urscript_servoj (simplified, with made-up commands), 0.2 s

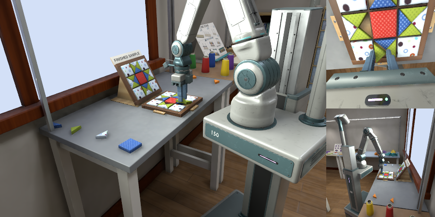R joints 89 19 1 135 -1 26 -15, 68 -345 890, 0 0 -100, -96 -30 0, 27. Torso joints 516. Base. Camera 760 398 1300, -56 -72 -41, -78 63 -4
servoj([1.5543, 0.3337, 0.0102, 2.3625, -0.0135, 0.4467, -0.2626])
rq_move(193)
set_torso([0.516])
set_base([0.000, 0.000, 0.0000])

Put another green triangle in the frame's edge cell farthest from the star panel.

servoj([1.5661, 0.3377, 0.0219, 2.3689, -0.0042, 0.4328, -0.2805])
rq_move(207)
set_base([0.000, 0.000, -0.0001])
